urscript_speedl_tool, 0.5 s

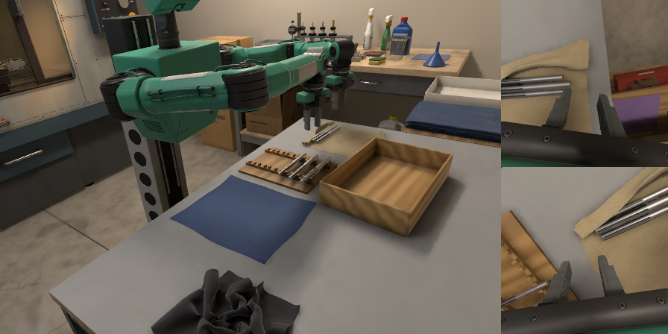R 191 426 1069, 1 100 -2, 83 0 56, 37. L 329 424 1263, 1 100 0, 83 -1 56, 36. Base. Camera 514, -3 48 88, 100 6 0

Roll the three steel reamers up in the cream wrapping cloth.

speedl(in_tool([0.059, 0.005, 0.019, 0.01, 0.01, -0.50]), a=5) # right
rq_move(169) # right
speedl(in_tool([0.043, -0.042, 0.020, 0.01, -0.01, -0.50]), a=5) # left
rq_move(171) # left
set_base([0.000, 0.000, 0.000])
